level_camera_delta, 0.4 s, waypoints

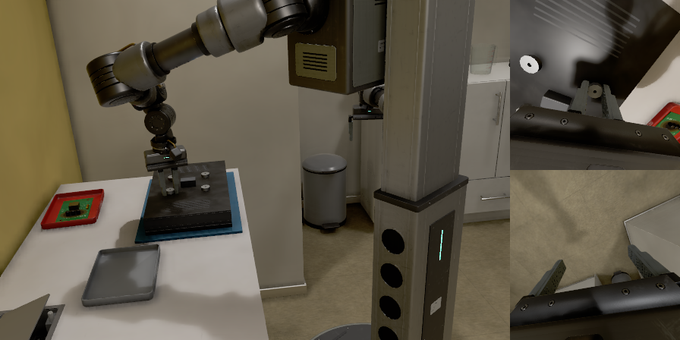R 385 620 1815, 0 100 0, -99 0 12, 110. L -275 571 1309, 0 100 0, -95 0 -31, 23. Base. Camera 645, -2 37 93, 100 6 0

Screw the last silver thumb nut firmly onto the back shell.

R500500500500500500500 L500500500500610500497 B500500501
